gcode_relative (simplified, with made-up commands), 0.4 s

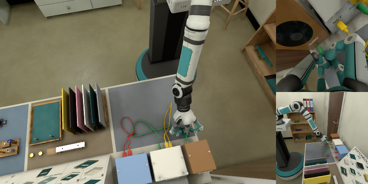R 758 -168 45, 69 1 -72, -72 11 -69, 14, tips 0 21 117, 26 -8 108, 8 7 148, -10 7 148, -26 -8 108. Base. Camera 867 -400 927, -40 4 -91, 19 98 -4

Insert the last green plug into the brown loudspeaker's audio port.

G91 G1 X2.2 Y-0.2 Z0.0 A0.0 B0.0 C0.0 S0.0
